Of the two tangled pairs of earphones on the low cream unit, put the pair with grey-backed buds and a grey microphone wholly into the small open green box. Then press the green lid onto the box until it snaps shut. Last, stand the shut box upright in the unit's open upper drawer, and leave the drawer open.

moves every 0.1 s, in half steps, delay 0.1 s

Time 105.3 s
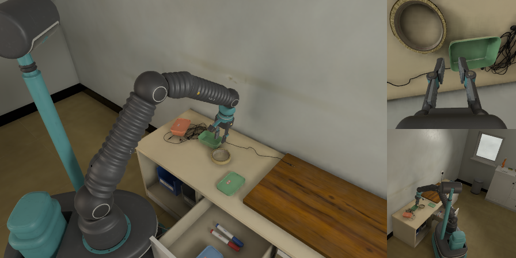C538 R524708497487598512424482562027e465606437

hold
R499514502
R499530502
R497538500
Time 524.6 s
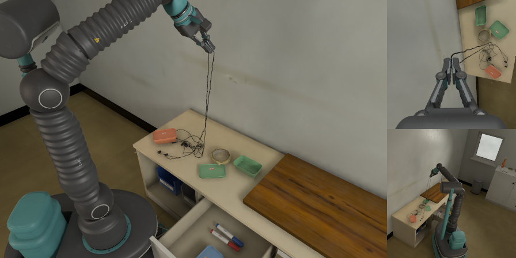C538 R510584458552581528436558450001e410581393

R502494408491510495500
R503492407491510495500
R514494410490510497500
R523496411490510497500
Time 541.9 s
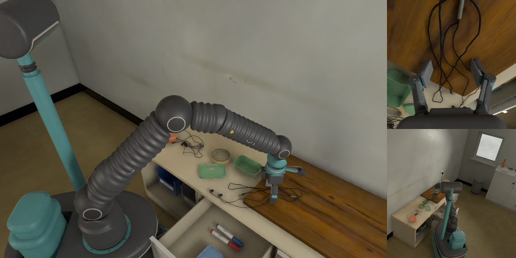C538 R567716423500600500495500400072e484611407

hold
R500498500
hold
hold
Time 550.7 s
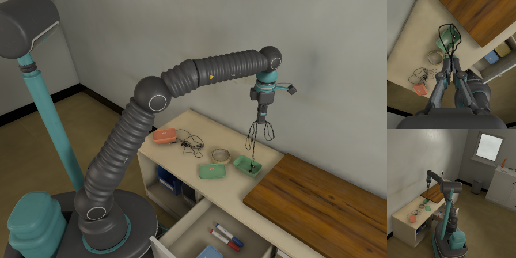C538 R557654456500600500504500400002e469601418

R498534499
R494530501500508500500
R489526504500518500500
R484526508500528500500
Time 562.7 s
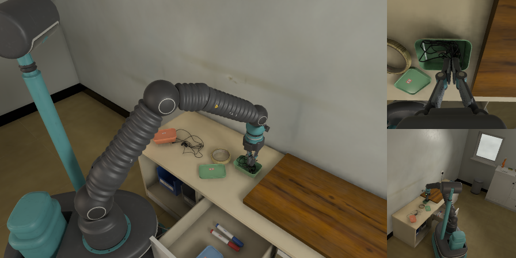C538 R553708457500600500576500435002e474606422

R495520504500522500500
R498520503500520500500
R498516503500518500500
R497510500
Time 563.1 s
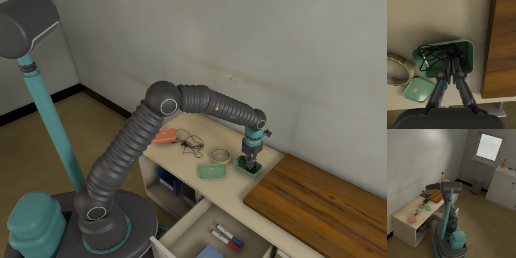C538 R552712457500600500564500423002e475608423

hold
hold
hold
hold
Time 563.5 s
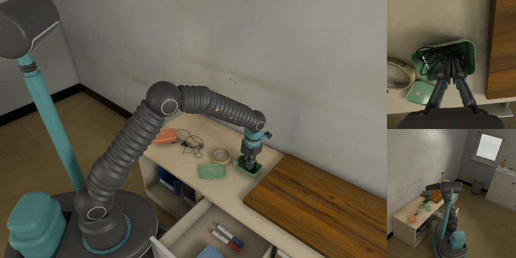C538 R552714458500600500561500421002e476608423

R500502500
hold
hold
hold
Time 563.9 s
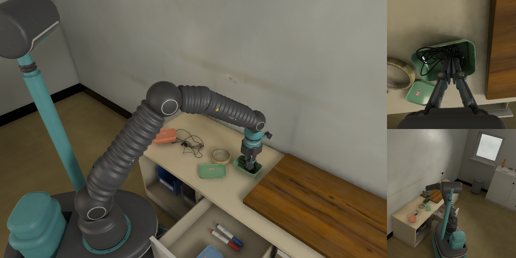C538 R552714458500600500561500421002e476608423

hold
hold
hold
hold
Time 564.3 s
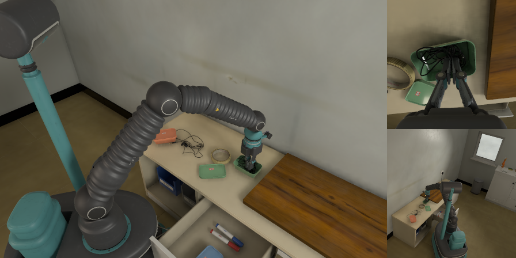C538 R552714458500600500561500421002e476608423

hold
R502502497
R506504495500502500512
R505504496
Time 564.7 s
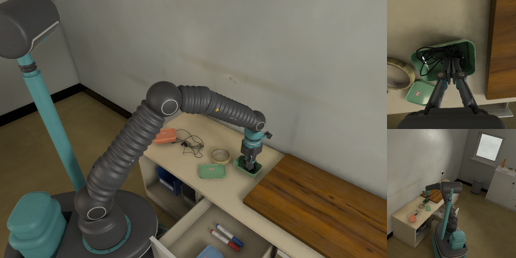C538 R552714457500600500561500421002e476608423

hold
hold
hold
hold
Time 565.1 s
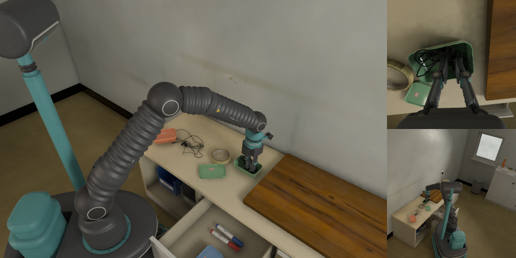C538 R553714457500600500560500420014e476608423

hold
R500492500
R500484500
R500478500
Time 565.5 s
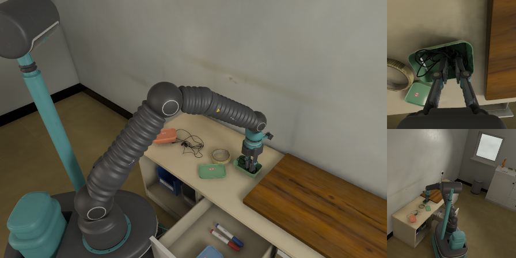C538 R553714457500600500560500420014e476608423

R500478500
R500476500
R500476500
R500468500
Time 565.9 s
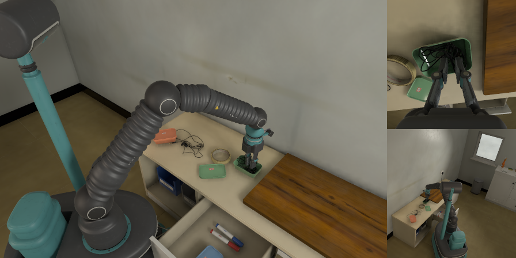C538 R553709457500600500560500420014e475607422

R500462500
R500460500
R498464499
R500476500
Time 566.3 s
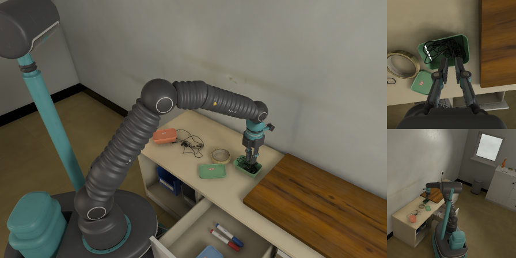C538 R553702457500600500560500420014e472605421

hold
hold
hold
hold
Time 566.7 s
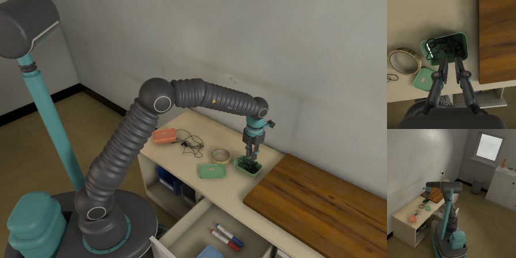C538 R553699457500600500560500420014e471604421

hold
R501502498500464500500
R503504500500430500500
R502506501501416498500
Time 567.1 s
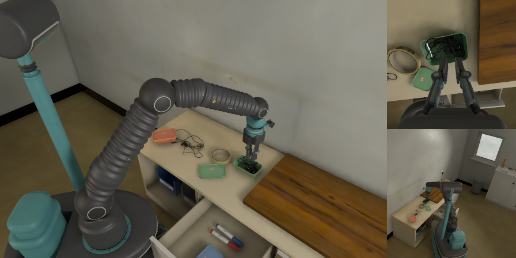C538 R553699457500600500567500426014e471604421

R502506501501414498500
R500504500500414500500
R502504501500414500500
R502504501500414500500
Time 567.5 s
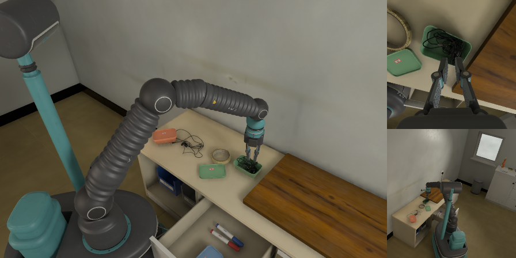C538 R553700457500600500598500479014e472604421

R502506501500414500500
R502506501500414500500
R502506501500414500500
R503504500500414500500
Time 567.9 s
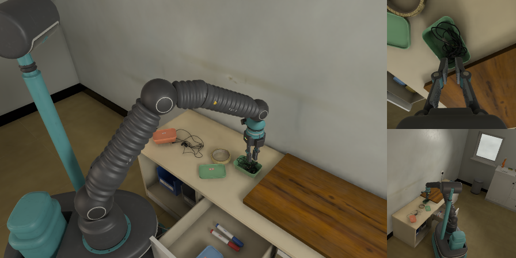C538 R553702457500600500591500541014e473605421

R503504500500414500500
R500504500500414500500
R500506500500416500500
R502506501500416500500
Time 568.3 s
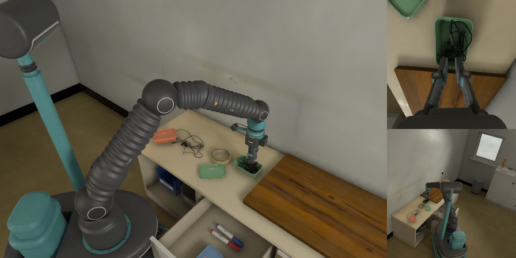C538 R554703457500600500550500586014e473605421

R502506501500414500500
R502506501500414500500
R502506501500414500500
R502506501500414500500
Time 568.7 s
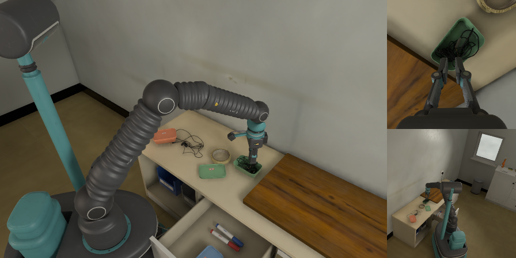C538 R554704458500600500491500600014e474606422

R502504501500414500500
R501506498500414500500
R501506498500420500500
R500510500500450500500
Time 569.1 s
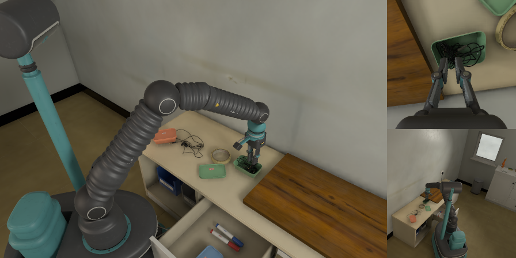C538 R554705458500600500434500575014e474607422

R502516501500480500500
R500522500
R500526500
R500526500
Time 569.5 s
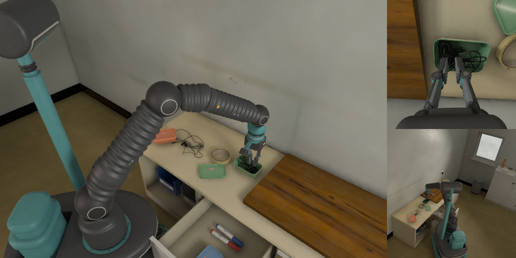C538 R555708458500600500418500558014e476608423

R500524500
R500518500
R500512500500500500486
R500506500
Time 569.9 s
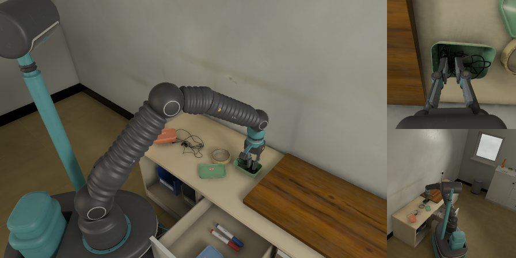C538 R555713458500600500419500558014e477609423

hold
hold
hold
hold
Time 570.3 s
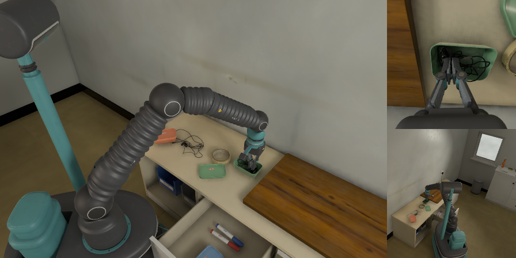C538 R555714458500600500419500558001e477610423

hold
hold
R498500499500510500500
R498500499500520500500
R497500498500530500500
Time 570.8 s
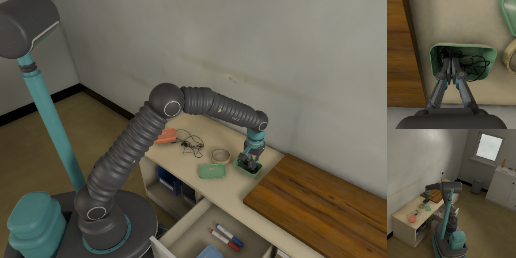C538 R554714458500600500421500562001e477610423

R497500498500536500500
R496500499500538500500
R496500499500538500500
R497498500500538500500
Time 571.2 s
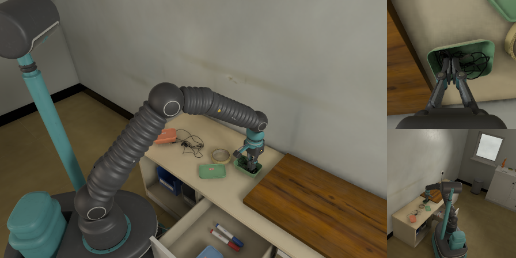C538 R554714457500600500440500580001e477609423

R498498499500538500500
R498500499500538500500
R498500499500538500500
R497500500500538500500
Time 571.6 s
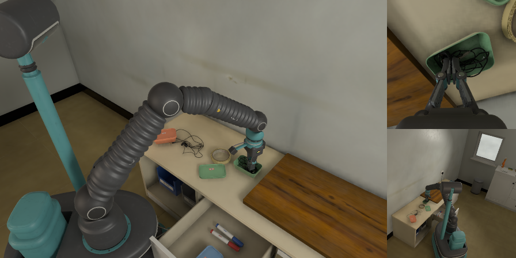C538 R553714457500600500464500593001e477609423

R497500500500538500500
R497502500500538500500
R499502502500538500500
R499500502500538500500
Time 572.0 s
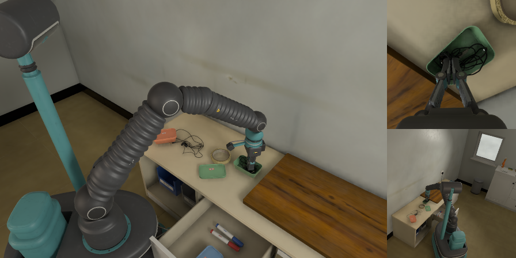C538 R553714457500600500491500600001e476609423

R499500502500538500500
R497500500500538500500
R499500502500538500500
R499500502500538500500
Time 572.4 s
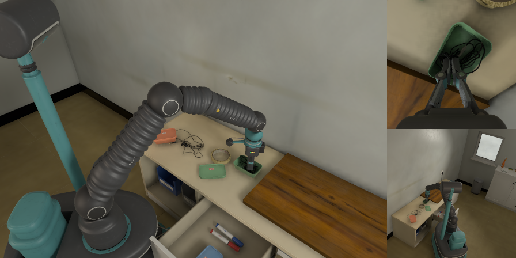C538 R552715458500600500519500598001e476608423

R499500502500538500500
R497502500500538500500
R497500500500536500500
R500500500500530500500
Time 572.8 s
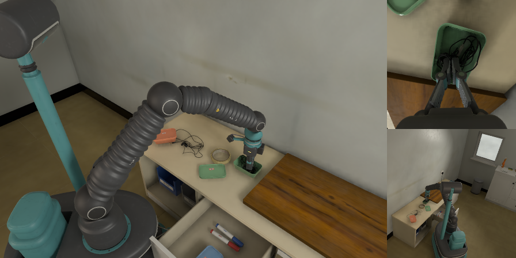C538 R552715458500600500546500589001e476608423

R500500500500520500500
R500500500500510500500
hold
R500500500
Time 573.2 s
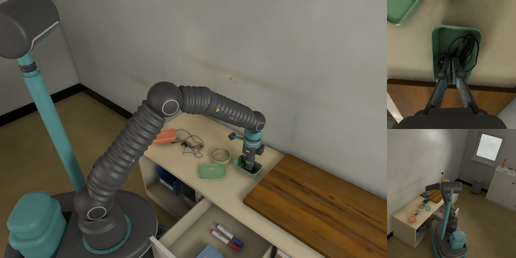C538 R552715458500600500557500582001e476608423

hold
hold
hold
hold
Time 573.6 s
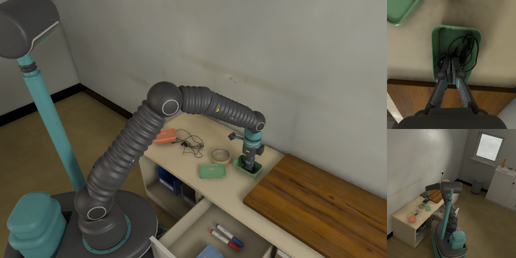C538 R552715458500600500556500583001e476608423

hold
hold
hold
R500500500500526500500
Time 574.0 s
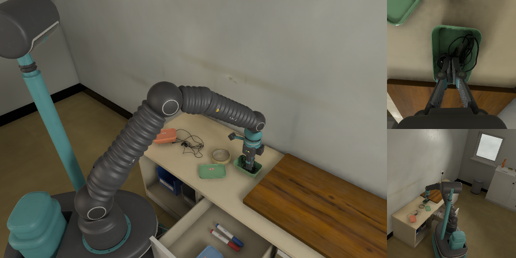C538 R552715458500600500556500583001e476608423

R501500498500552500500
R501500498500562500500
R501500498500560500500
R501500498500560500500
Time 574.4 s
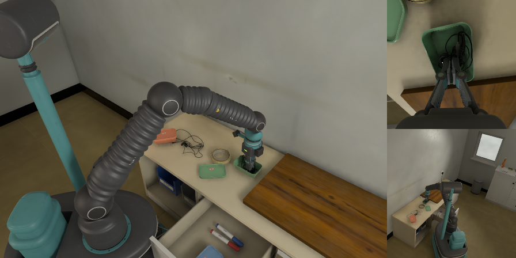C538 R552715458500600500581500558001e476608423

R501498498500562500500
R502498501500562500500
R502500501498562499500
R501500498500562500500
